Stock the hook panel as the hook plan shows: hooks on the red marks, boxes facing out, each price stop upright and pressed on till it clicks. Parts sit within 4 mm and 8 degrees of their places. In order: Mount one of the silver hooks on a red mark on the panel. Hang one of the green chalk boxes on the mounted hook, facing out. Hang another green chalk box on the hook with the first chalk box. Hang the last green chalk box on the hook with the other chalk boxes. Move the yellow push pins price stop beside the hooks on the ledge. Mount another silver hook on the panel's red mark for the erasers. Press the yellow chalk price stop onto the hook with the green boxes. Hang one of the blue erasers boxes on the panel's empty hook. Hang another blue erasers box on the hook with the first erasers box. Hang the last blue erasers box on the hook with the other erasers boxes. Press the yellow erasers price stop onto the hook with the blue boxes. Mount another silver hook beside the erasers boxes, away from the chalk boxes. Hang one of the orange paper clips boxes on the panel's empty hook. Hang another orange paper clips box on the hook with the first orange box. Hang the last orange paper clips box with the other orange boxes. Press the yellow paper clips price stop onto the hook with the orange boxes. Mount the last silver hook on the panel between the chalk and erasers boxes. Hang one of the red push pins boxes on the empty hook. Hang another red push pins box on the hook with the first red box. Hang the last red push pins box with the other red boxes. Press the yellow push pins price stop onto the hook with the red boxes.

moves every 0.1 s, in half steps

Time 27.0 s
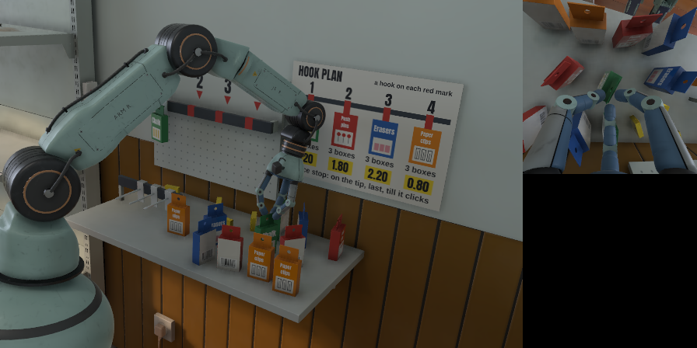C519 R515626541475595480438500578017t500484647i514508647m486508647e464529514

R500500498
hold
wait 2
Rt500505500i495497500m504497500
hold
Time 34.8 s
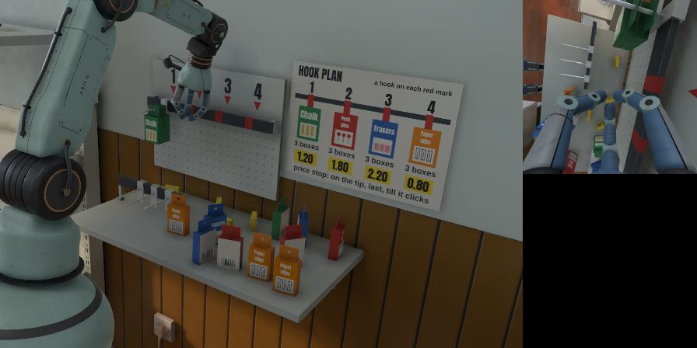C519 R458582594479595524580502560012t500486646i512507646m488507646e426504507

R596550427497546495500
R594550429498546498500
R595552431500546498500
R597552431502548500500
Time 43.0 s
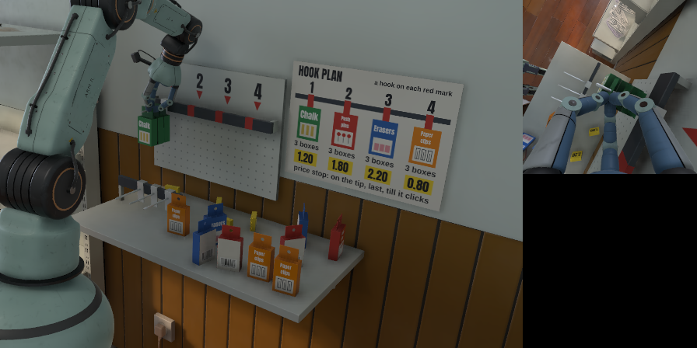C519 R429581611463591518554505584000t500490646i506504646m494504645e424509519

Rt500497500i503502500m497501500
hold
Ri502501500
Ri503501501m498501501
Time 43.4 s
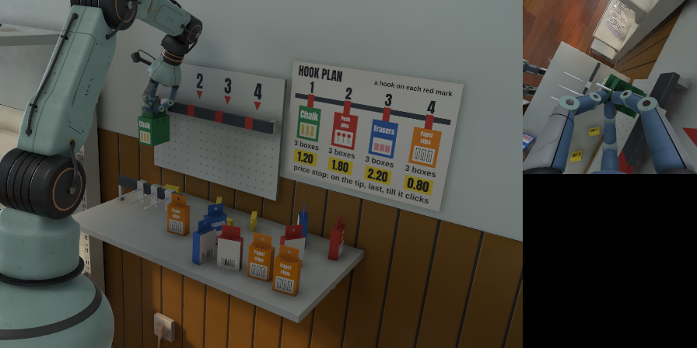C519 R429581611463591518554505584006t500487646i509505646m491505645e424509519

Rt500499500i503501501m497502501
R502494498i503501501
R507484495
R513474488500496498500t500499500i501501500
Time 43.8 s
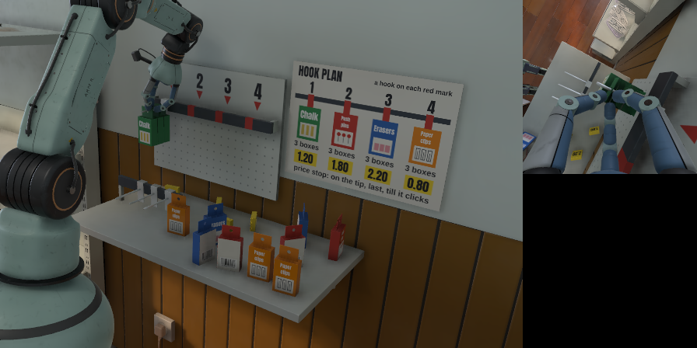C519 R429579611463591518554505584011t500486646i512506646m489507646e424509518

R516468481503492496500
R528482471509476487500m499500500
R544516462517452475500
R551548459521436467500
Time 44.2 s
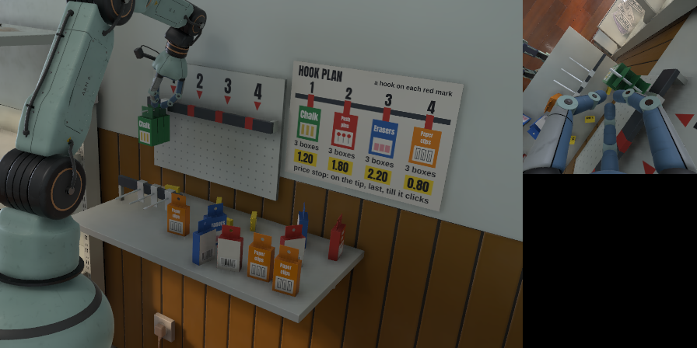C519 R436577605469593518537494593012t500485646i512507646m488507646e423506514

R550566461519428463500
R549576467518424463500
R546580472514422462500
R547582477511422463500
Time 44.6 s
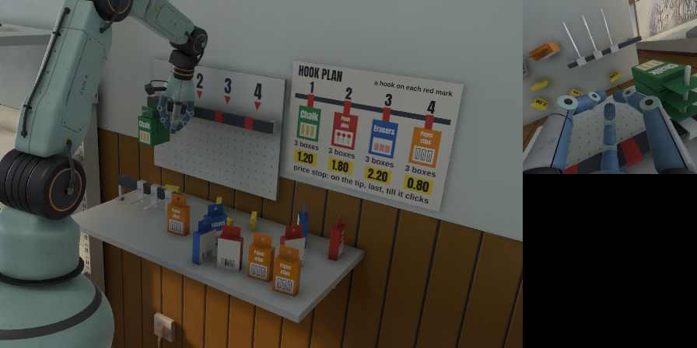C519 R447593597485597518479479595012t500485646i512507646m488507646e423505511

R553582482509420465500
R555580488505420466500
R558580493501420465500
R559582499498418467500
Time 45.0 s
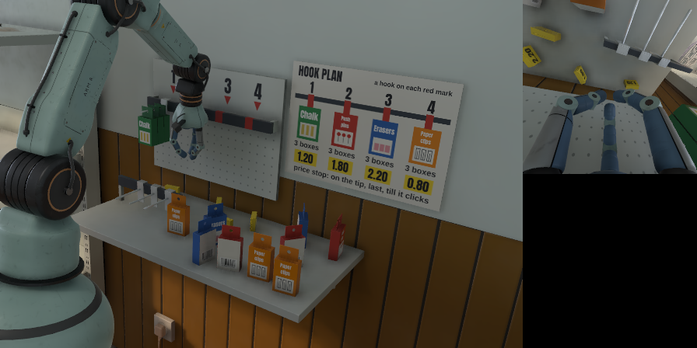C519 R459611594499598517425488565012t500485646i512507646m488507646e427508515

R560580504496418469500
R560574506494426470500
R553566508493434474500
R541550510491450482500
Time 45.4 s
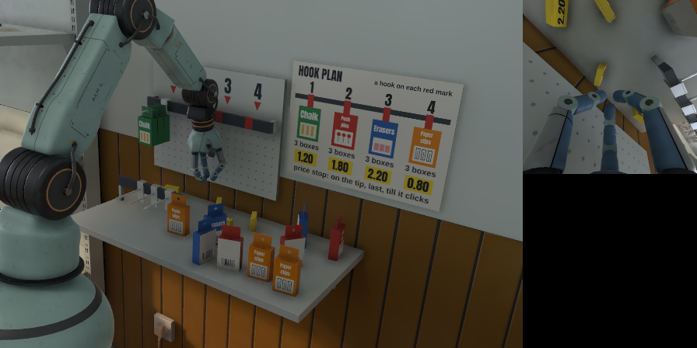C519 R472627595510598515401508515012t500485646i512507646m488507646e433515523

R527534507494470489500
R514520503497486493500
hold
hold
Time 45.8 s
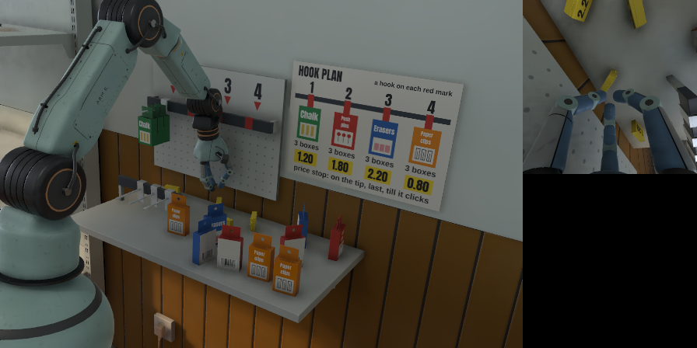C519 R476631596513598514401514500012t500485646i512507646m488507646e435518526

hold
R502512502t500488500i511506500m489507500
R503524505500498500500t500485500i514508500m487508500
R505530505t500487500
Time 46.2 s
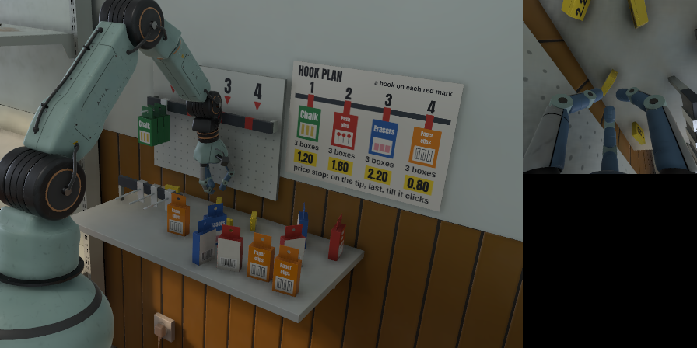C519 R476634597514598514401514499030t500476646i519511646m480511646e435519528

R505530505502498498500
R505534505
R505534505500498500500
R505532505
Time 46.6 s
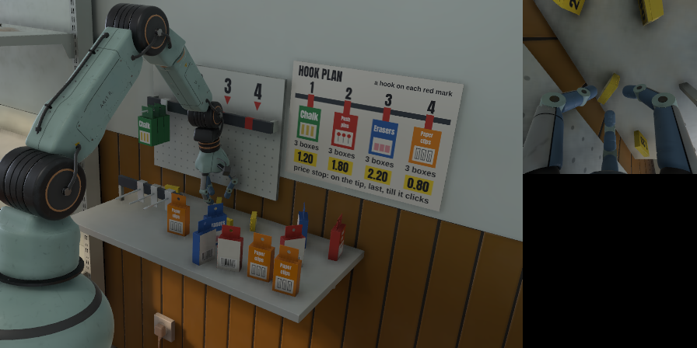C519 R477641598514598515401514498043t500470646i526515646m475515646e437523531

R503526505
R502514502
hold
hold
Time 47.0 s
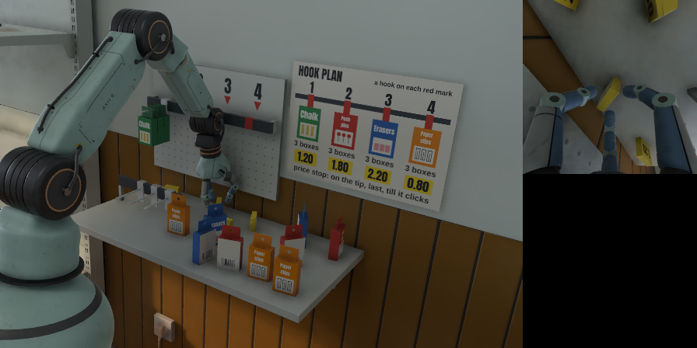C519 R478645599514598515401514498043t500470646i526515646m475515646e438525533

Rt500505500i496498500m503498500
hold
Rt500505500i496498500m503498500
Rt500505500i496498500m503498500
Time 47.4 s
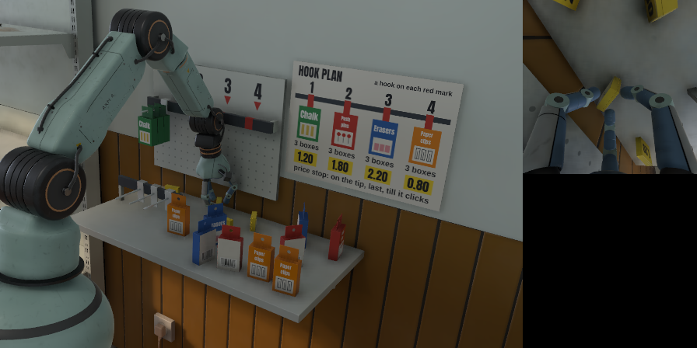C519 R478645599514598515401514498035t500475646i522513646m477513646e438525533

Rt500505500i496498500m503498500
Rt500505500i496498500m503498500
Rt500505500i496497500m503498500
Rt500505500i496497500m503498500
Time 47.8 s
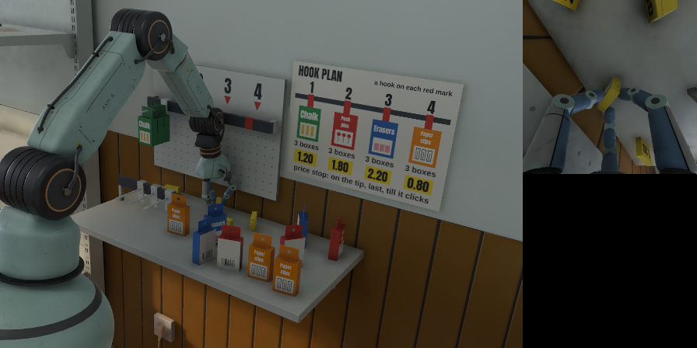C519 R478645599514598515401514498025t500482647i518511647m481511646e438525533

Rt500505500i496497500m503498500
Rt500499500i496497500m504498500
Ri495497499m504498500
Ri494496499m504497500
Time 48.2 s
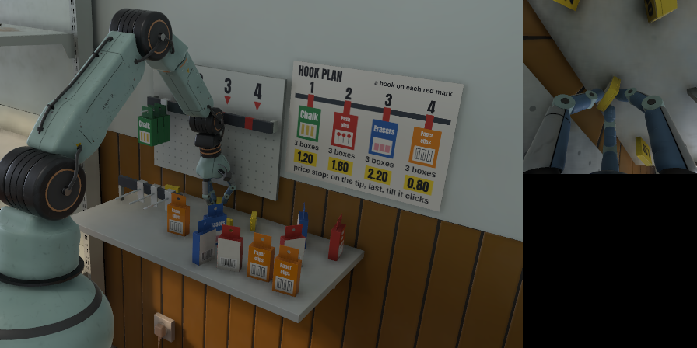C519 R478644599514598515401514498020t500480647i514509647m484509647e438525533

Ri499499499m504497500
Rm505497500
Ri501500500m505497500
Rm505497499
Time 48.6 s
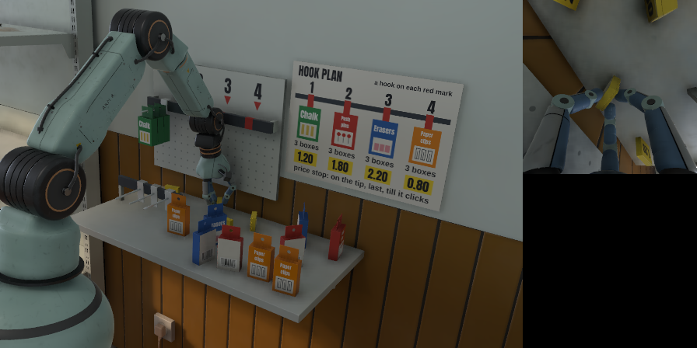C519 R478645599514598515401514498018t500480647i514508647m488508648e438525533

Rt500503499i499499500m502498499
Rt500506497i495497497m506496496
Rt500509496i491495495m508494494
Rt500508497i493495496m508494495
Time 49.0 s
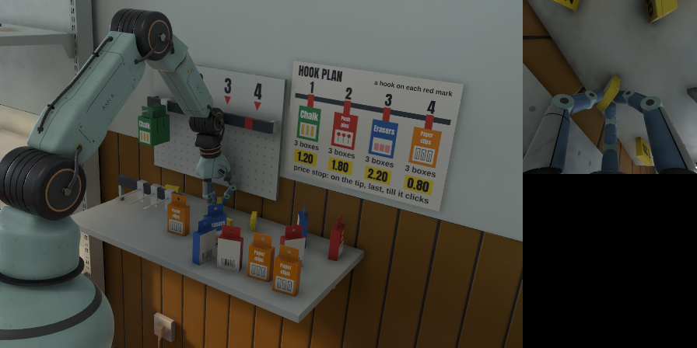C519 R478645599514598515401514498012t500481646i510507645m491507646e438525533

R498498500
R494486499i496496498
R489470496
R468450488500502500500
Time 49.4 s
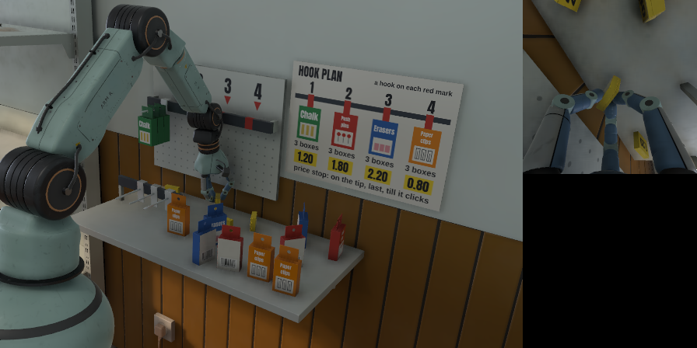C519 R476640598514598515401514498012t500481647i509507645m492507645e437523531

R445432481500504500500
R423424477500506500500
R409426476500508502500
R399434474499510504500
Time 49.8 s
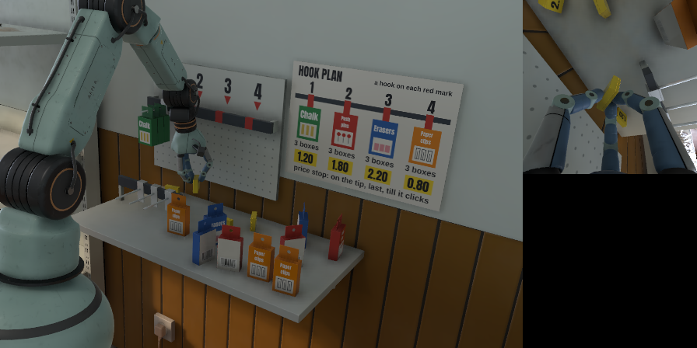C519 R458624593514598515401514503011t500481647i509507645m492507645e427511521

R393446473499512506500
R387464472499518506500
R381482474500522508500
R378498478500526508500
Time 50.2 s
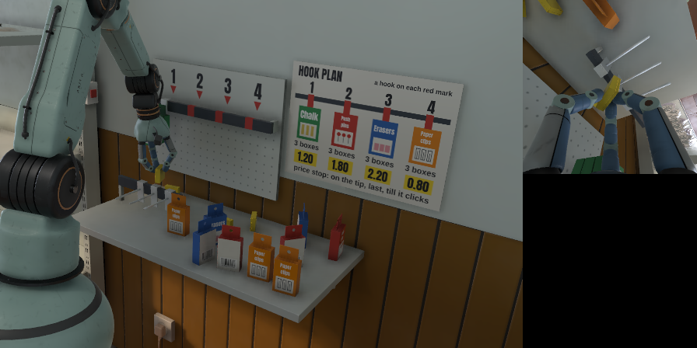C519 R437618588513598514402510515011t500481647i509507645m492507645e417504511

R380510480500528510500
R379524482500532510500
R383536483502532511500
R389554482502532509500
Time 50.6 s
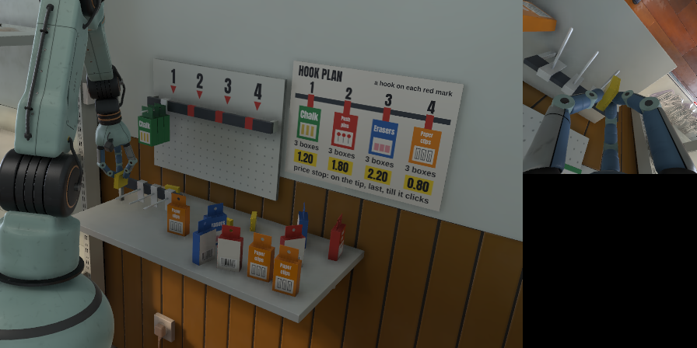C519 R408623583509599513408504539011t500481647i509507645m492507645e410503511

R402570481500530508500
R428576484501524506500
R454572487501516504500
R473556491502508502500
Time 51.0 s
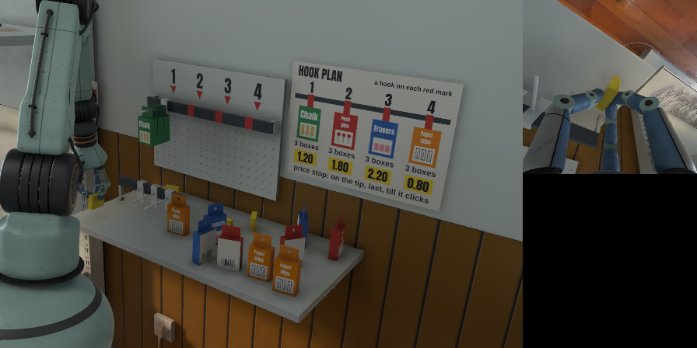C519 R394639580508599512415501553011t500481647i509507645m492507645e404508520

R487534495502504502500
R496516497
hold
hold
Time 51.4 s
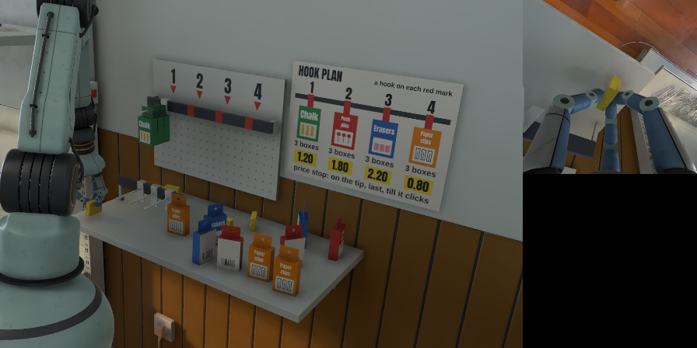C519 R393642579508599512416500554011t500481647i509507645m492507645e403509523

hold
R500500500498500498500
R500502502497500495500
R500506502497502493500
R500510502496502489500
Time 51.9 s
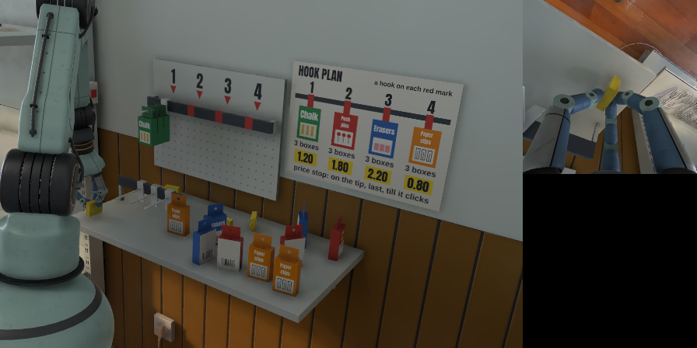C519 R393642580511599511416503555011t500481647i509507645m492507645e402510524

R497510504494502487500
R497510504494502487500
R500508502496502491500
R500508500
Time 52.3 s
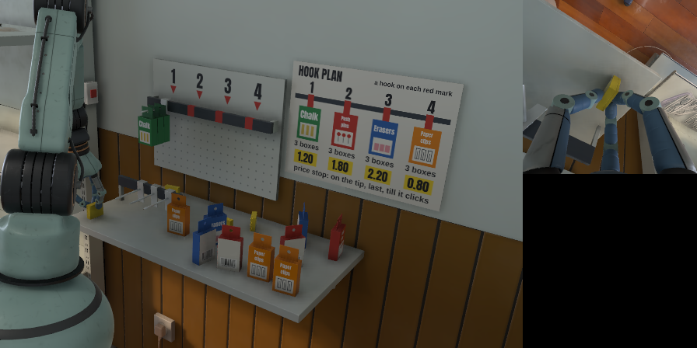C519 R393645580519598507418512555011t500481647i509507645m492507645e399513528

R500506500
R500506500
R500500500
hold
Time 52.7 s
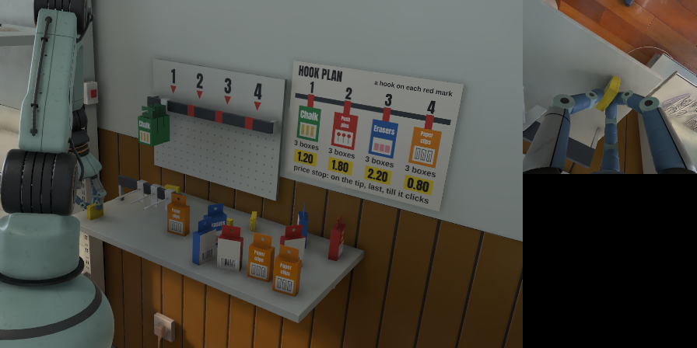C519 R393645580519598507418513555011t500481647i509507644m492507645e399513528

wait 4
Rt500507497m505495497
Rt500503498i502499499m500498498
Rt500494500i511505502m489504501
Rt500487500i518509502m481509501
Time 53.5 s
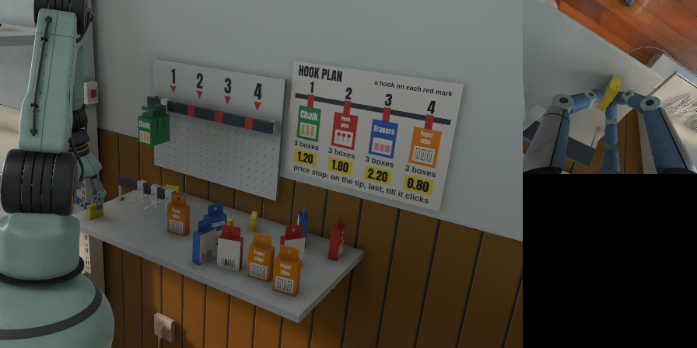C519 R393645580519598507418513555015t500480646i511508644m490508645e399513528

Rt500487500i519509502m480509502
Ri512506501m487507501
Ri505502500
Ri501501500m498501500
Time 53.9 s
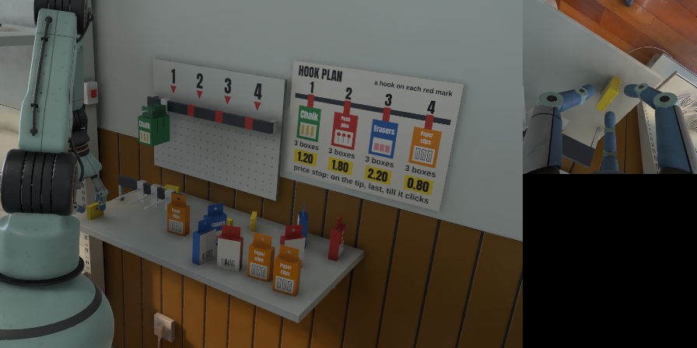C519 R393645580519598507418513555050t500467646i529516647m471517647e399513528

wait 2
R500498500
R498490500
R494478497
R493468496
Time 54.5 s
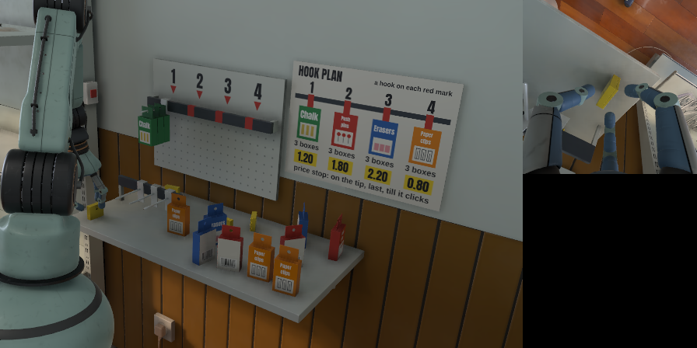C519 R393643580519598507418513555050t500467646i528517647m471517647e399512527

R496462497500502500500
R515458505506522503500
R539456510511548506500
R564460517517570509500
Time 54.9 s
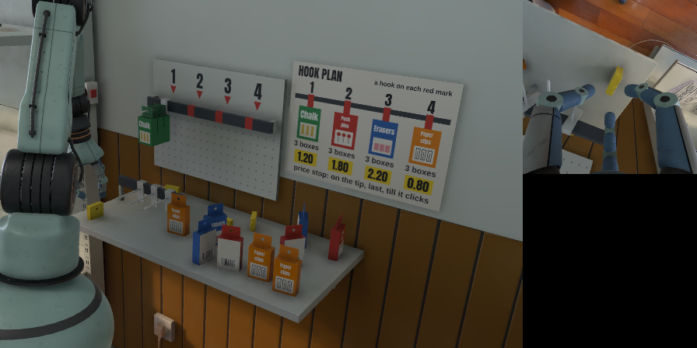C519 R396634580518598508429508569050t500467646i528517647m471517647e402508520

R579466522522584511500
R587472523524590511500
R589474524524590513500
R589476526524590515500
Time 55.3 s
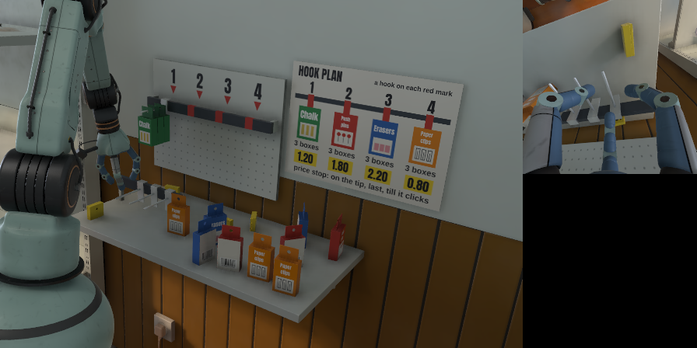C519 R414627586515598513486489598050t500467646i528517647m471517647e410505515

R588480528524588515500
R579486524522576512500
R565492521518564512500
R544496515513542509500
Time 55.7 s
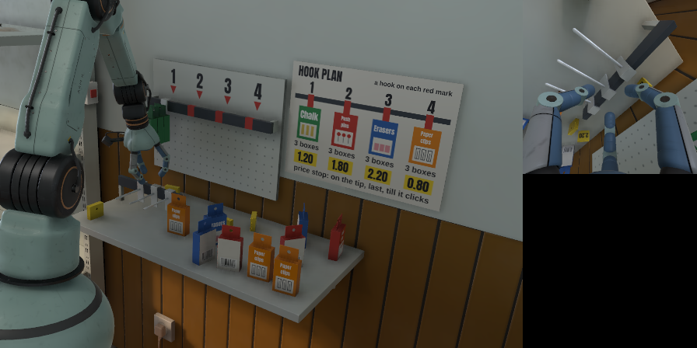C519 R431624591514597520544476587050t500467646i528517647m471517647e416505514

R525500507507524504500
R511502504
R504502501500502500500
R500500500
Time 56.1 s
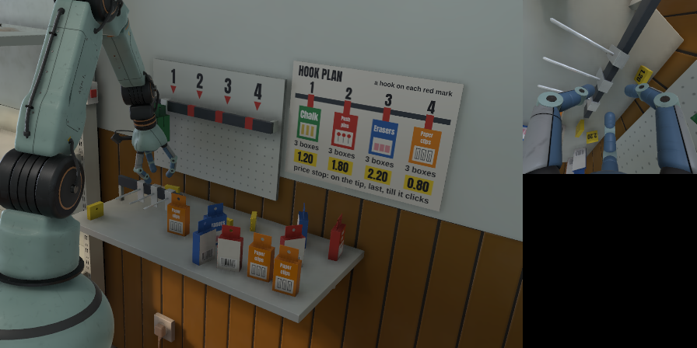C519 R435624592514597521554474580050t500467646i528517647m471517647e417505515

hold
Rm501500500
R499512504500498498500t500503500i495497499m505497499
R501524506500496498500t500501500i499499500m501499500
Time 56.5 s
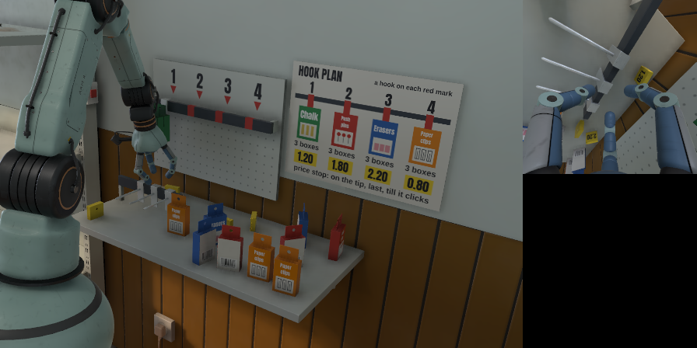C519 R435625592515597521553474581049t500467646i528516646m472516647e417506515

R502532509t500503499i496497499m504497499
R504534509t500499500i502501500m499501500
R505530507
R503520505t500499501
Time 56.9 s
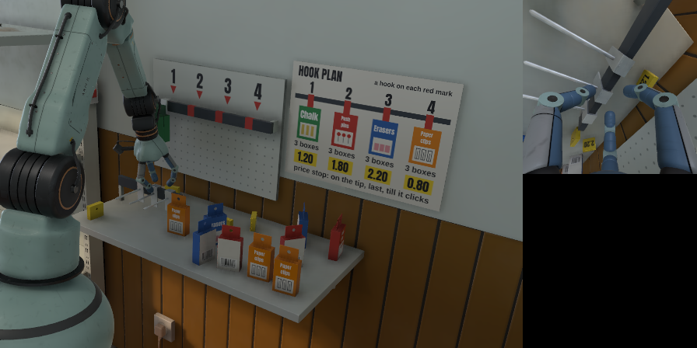C519 R436632594515597521552474581047t500468646i527516646m473516646e418509521

R502510502
hold
hold
Rt500505500i497498500m503498500
hold
